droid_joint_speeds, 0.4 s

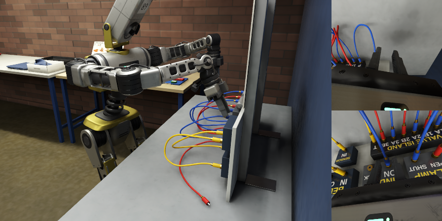R joints 92 0 -84 70 66 -79 55, 562 85 190, 46 14 -88, -28 96 1, 28. L joints 108 99 -88 121 95 -101 23, 312 430 207, 14 -1 -99, -1 100 -1, 29. Torso joints 427. Base. Camera 993 -767 569, -61 70 -37, 76 65 -1

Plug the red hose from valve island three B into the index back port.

[0.17, 0.43, 0.09, 0.75, 0.13, -0.29, 0.34, 0.62, 0.01, -0.01, 0.01, -0.01, 0.01, -0.02, 0.01, 0.74, -0.005, 0.000, 0.000, 0.000]
